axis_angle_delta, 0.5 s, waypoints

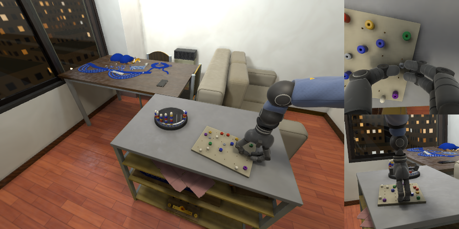R 612 -338 19, 1 -1 -100, -36 -93 0, 8, tips 0 -16 158, 15 15 160, -15 15 160. Base. Camera 141 1 623, 79 8 -61, 9 -100 -1

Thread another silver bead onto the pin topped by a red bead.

position: 0.0 0.0 0.0; gripper: 0.0; thumb: 0.0 0.3 -0.2; index: 0.0 -0.4 -0.2; middle: 0.0 -0.4 -0.1
base: 0.0 0.0 0.0
